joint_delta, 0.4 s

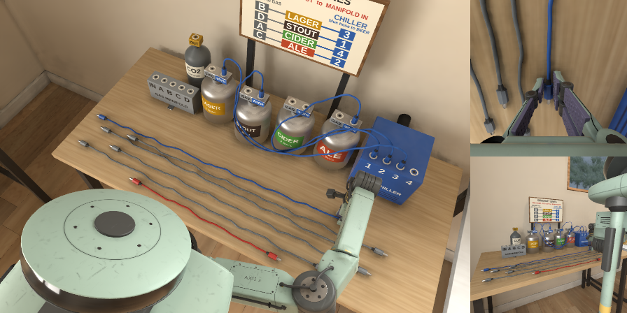R joints 86 106 -99 89 -73 82 -90, 645 -368 800, -1 0 -100, 100 2 -1, 16. Torso joints 573. Base. Camera 65 -249 1950, 47 23 -85, 46 -89 1

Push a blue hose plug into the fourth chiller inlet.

R510490529457555529473484
